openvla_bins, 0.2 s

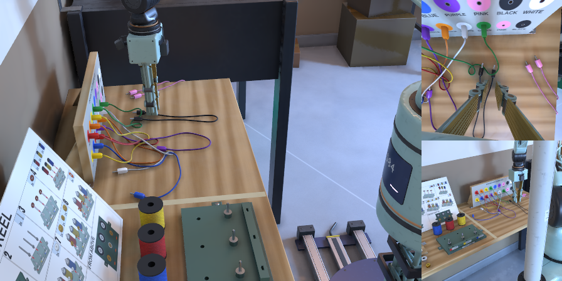R -177 -107 1485, 2 83 56, 6 -56 83, 23. Base. Camera 766, -2 -83 -56

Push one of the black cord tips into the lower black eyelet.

116 131 130 128 128 128 33 128 128 128
